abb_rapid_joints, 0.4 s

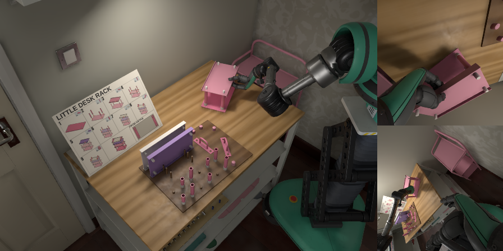R joints 8 55 -32 118 -81 56 -120, 306 -51 255, -49 86 -13, 64 26 -72, 96, tips 15 -12 123, 21 106 124, 4 106 125, -13 107 122, -28 104 102. L joints -2 43 -15 95 -5 -77 -88, 401 521 117, 37 92 -15, 3 15 99, 0, tips 15 -39 123, 24 -53 125, 5 -53 125, -10 -43 55, -22 -42 51. Torso joints 381. Base. Camera -848 728 1152, 68 0 -74, 0 -100 -1
T_ROB_R: MoveAbsJ [8.3,54.5,-31.9,118.2,-80.9,56.4,-119.5], vmax, fine, tool0;
T_ROB_R: g_MoveTo 96.0;
T_ROB_R: Set_thumb [15.0,-12.1,123.1];
T_ROB_R: Set_index [21.1,105.7,124.2];
T_ROB_R: Set_middle [4.0,106.3,125.3];
T_ROB_R: Set_ring [-12.5,106.7,121.6];
T_ROB_R: Set_little [-28.1,104.4,102.2];
T_ROB_L: MoveAbsJ [-2.2,42.8,-14.7,95.2,-4.7,-77.3,-87.6], vmax, fine, tool0;
T_ROB_L: g_MoveTo 0.0;
T_ROB_L: Set_thumb [14.7,-38.6,123.5];
T_ROB_L: Set_index [23.5,-53.4,124.8];
T_ROB_L: Set_middle [5.3,-53.2,124.7];
T_ROB_L: Set_ring [-9.9,-43.0,55.5];
T_ROB_L: Set_little [-22.0,-42.1,50.5];
Set_torso [380.9];
Set_base [0.0,0.0,0.0];

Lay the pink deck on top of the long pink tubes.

T_ROB_R: Set_thumb [14.9,-12.0,123.1];
T_ROB_L: MoveAbsJ [-2.1,42.7,-14.8,95.1,-4.8,-77.3,-87.6], vmax, fine, tool0;
T_ROB_L: g_MoveTo 10.5;
T_ROB_L: Set_thumb [14.7,-32.0,123.7];
T_ROB_L: Set_index [23.7,-60.6,124.9];
T_ROB_L: Set_middle [6.4,-61.7,124.9];
T_ROB_L: Set_ring [-9.9,-42.0,56.5];
T_ROB_L: Set_little [-21.3,-41.3,51.0];
Set_base [-0.1,0.1,0.0];
